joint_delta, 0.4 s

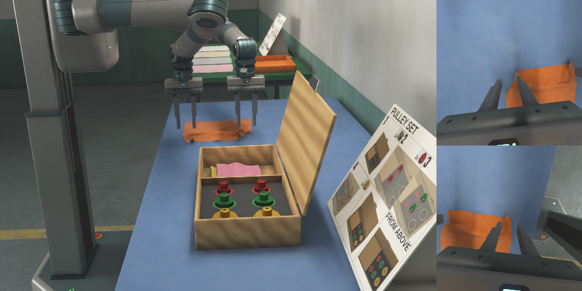R joints 95 21 -125 134 -111 63 25, 381 -91 863, 0 0 -100, -100 -2 0, 44. L joints 77 4 -93 80 78 -83 -11, 596 -84 863, 0 0 -100, -100 -2 0, 44. Torso joints 754. Base. Camera 518 -1786 1379, -1 94 -33, 100 0 -4

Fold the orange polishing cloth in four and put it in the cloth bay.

R542476515507551491385500 L519524516534515478628500 T499 B500500500
